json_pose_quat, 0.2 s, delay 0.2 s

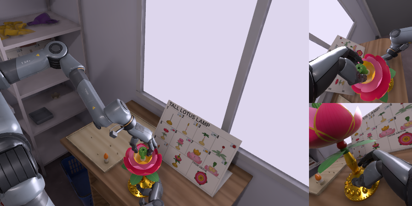R 514 -220 43, -3 91 -41, 98 12 19, 48, tips 22 17 124, 26 77 124, 6 86 125, -13 41 61. L 512 -201 241, 0 2 -100, -71 71 1, 35, tips 16 -22 123, 26 -74 125, 6 -74 125, -13 -40 60. Base. Camera 66 -761 1034, 53 60 -60, 77 -64 5
{"right": {"position": [0.514, -0.220, 0.043], "rotation": [0.348, -0.519, -0.662, -0.414], "gripper": 0.048, "thumb": [0.022, 0.017, 0.124], "index": [0.026, 0.077, 0.124], "middle": [0.006, 0.086, 0.125], "ring": [-0.013, 0.041, 0.061]}, "left": {"position": [0.512, -0.201, 0.241], "rotation": [0.004, -0.384, 0.923, 0.007], "gripper": 0.035, "thumb": [0.016, -0.022, 0.123], "index": [0.026, -0.074, 0.125], "middle": [0.006, -0.074, 0.125], "ring": [-0.013, -0.040, 0.060]}, "base": [0.000, 0.000, 0.000]}

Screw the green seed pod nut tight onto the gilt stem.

{"right": {"position": [0.513, -0.220, 0.032], "rotation": [0.352, -0.525, -0.660, -0.405], "gripper": 0.033, "thumb": [0.017, 0.021, 0.123], "middle": [0.006, 0.077, 0.125]}, "left": {"position": [0.515, -0.204, 0.240], "rotation": [-0.001, -0.733, 0.680, 0.005], "gripper": 0.036, "thumb": [0.017, -0.021, 0.123], "index": [0.026, -0.073, 0.125], "ring": [-0.013, -0.040, 0.066]}}
